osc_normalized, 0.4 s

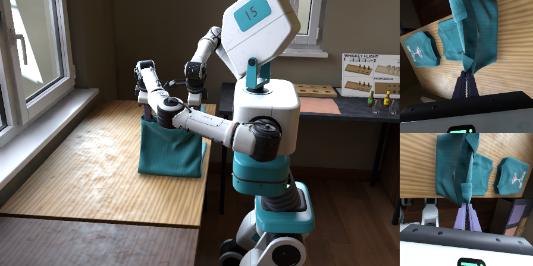R 298 -227 1031, -1 -44 -90, 1 -90 44, 6. L 505 -225 1028, 10 -44 -89, -1 90 -44, 5. Base. Camera 123 1367 1651, 9 -91 -39, -99 -11 2

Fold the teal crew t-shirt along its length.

[0.055, 0.067, 0.002, -0.008, -0.010, 0.070, 0.89, 0.055, 0.117, -0.001, 0.004, -0.004, 0.054, 1.00, -0.005, 0.000, -0.067]
